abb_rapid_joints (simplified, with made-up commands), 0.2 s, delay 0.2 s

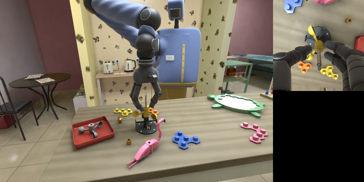R joints 127 31 -128 104 -66 25 -138, 773 -201 122, 0 0 -100, 43 -90 0, 31, tips 0 -28 176, 15 26 178, -15 26 178. Torso joints 788. Camera 1355 -154 403, -93 -14 -34, -14 99 -4
MoveAbsJ [126.9,31.4,-127.7,104.2,-66.3,25.5,-137.8], v10, fine, tool0;
g_MoveTo 31.0;
Set_thumb [0.0,-27.6,176.3];
Set_index [15.2,26.0,178.5];
Set_middle [-15.2,25.8,178.0];
Set_torso [787.8];

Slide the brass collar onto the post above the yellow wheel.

MoveAbsJ [132.0,30.6,-127.2,102.3,-69.5,31.2,-140.1], v300, fine, tool0;
g_MoveTo 31.2;
Set_thumb [0.0,-26.4,176.2];
Set_index [15.2,25.8,178.0];
Set_middle [-15.2,25.4,178.0];
Set_torso [786.4];
